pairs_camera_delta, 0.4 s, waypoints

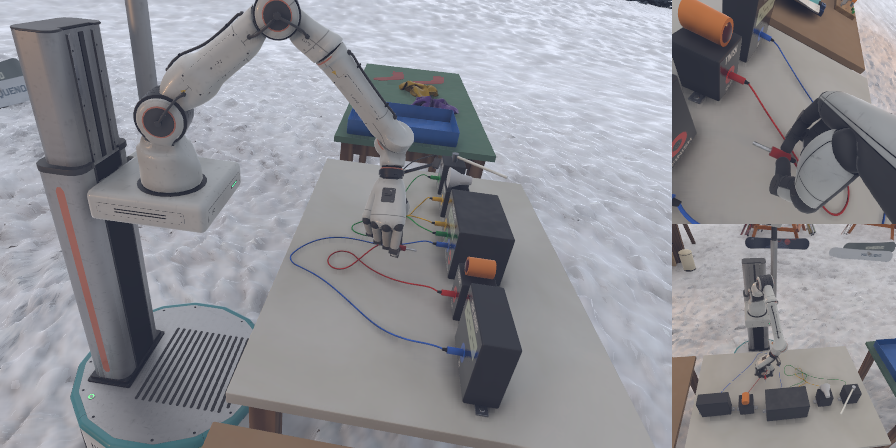R 162 69 1191, 10 80 59, -27 59 -76, 0, tips 25 52 154, 26 81 156, 9 64 89, -14 61 80, -31 60 72. Base. Camera 716, 8 -86 -51

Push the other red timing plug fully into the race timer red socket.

position x=+55 y=+17 z=+35 rotation rx=+1.4 ry=-2.6 rz=-2.8 thumb thumb_x=+2 thumb_y=+11 thumb_z=-4 index index_x=+2 index_y=-10 index_z=-5 middle middle_x=+0 middle_y=-1 middle_z=+0 ring ring_x=+0 ring_y=+0 ring_z=+0 little little_x=+1 little_y=+0 little_z=+0 | base forward=+0 left=+0 turn_left=+0.0
